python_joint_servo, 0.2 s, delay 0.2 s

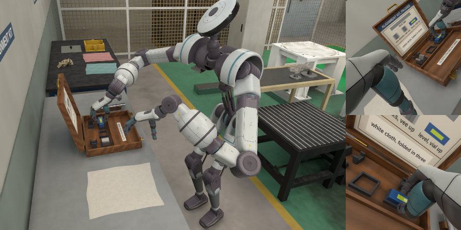R joints 58 71 -52 118 33 -66 68, 650 -394 45, 3 0 -100, 96 -27 3, 24, tips 21 35 153, 29 79 155, 5 79 154. L joints 56 38 -37 132 42 -79 21, 595 46 175, 14 -10 -98, -76 63 -18, 119, tips 22 14 152, 30 -130 154, 6 -130 154. Torso joints 479. Base. Camera 1147 1071 950, -51 -70 -49, -82 57 4
right.servo_j([1.004, 1.235, -0.907, 2.061, 0.579, -1.149, 1.188])
right.gripper.move(0.024)
right.move_thumb(0.021, 0.035, 0.153)
right.move_index(0.029, 0.079, 0.155)
right.move_middle(0.005, 0.079, 0.154)
left.servo_j([0.978, 0.664, -0.640, 2.302, 0.741, -1.375, 0.364])
left.gripper.move(0.119)
left.move_thumb(0.022, 0.014, 0.152)
left.move_index(0.030, -0.130, 0.154)
left.move_middle(0.006, -0.130, 0.154)
torso.move(0.479)
base.move(0.000, 0.000, 0.000)

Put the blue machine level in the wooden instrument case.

right.servo_j([1.002, 1.235, -0.907, 2.063, 0.574, -1.151, 1.192])
right.gripper.move(0.023)
right.move_thumb(0.021, 0.034, 0.153)
right.move_index(0.029, 0.080, 0.155)
right.move_middle(0.006, 0.081, 0.154)
left.servo_j([0.979, 0.664, -0.640, 2.302, 0.741, -1.376, 0.365])
